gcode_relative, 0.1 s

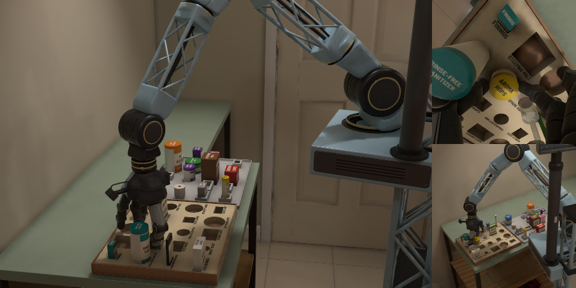R 509 486 55, 0 0 -100, 86 -52 0, 45, tips 0 -36 175, 30 94 176, 0 33 178, -30 96 176. Camera -118 1474 717, 38 -86 -34, -91 -40 -1

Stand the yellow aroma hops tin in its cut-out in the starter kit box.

G91 G1 X0.0 Y0.0 Z0.0 A0.0 B0.0 C0.0 S45.9
M100 (thumb) 0.0 -2.0 0.5
M100 (middle) 0.0 2.6 0.5
M100 (ring) 0.0 1.2 0.2
